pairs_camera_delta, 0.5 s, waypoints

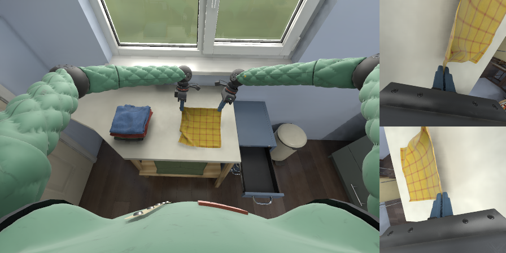R 179 -104 980, -37 73 57, 3 -60 80, 2. L -47 -109 985, -8 79 60, -3 60 -80, 2. Base. Head 0 57. Camera 1637, 0 -53 -85

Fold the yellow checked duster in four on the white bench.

R: position x=+1 y=-23 z=+14 rotation rx=-1.4 ry=+0.6 rz=-1.0 grip=-2 | L: position x=+1 y=-17 z=+13 rotation rx=-1.2 ry=-3.9 rz=+5.3 grip=-2 | base forward=+0 left=+0 turn_left=+0.0 | head pan=+0.1 tilt=+0.0
